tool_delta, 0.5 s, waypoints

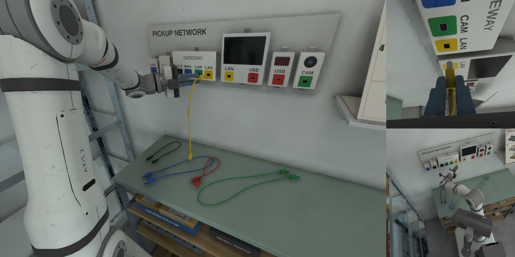R 4 158 662, 95 -1 31, 0 -100 -3, 12. Base. Camera 549, -2 49 87, 100 4 0

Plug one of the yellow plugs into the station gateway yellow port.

R499500500500500500488 B500500500
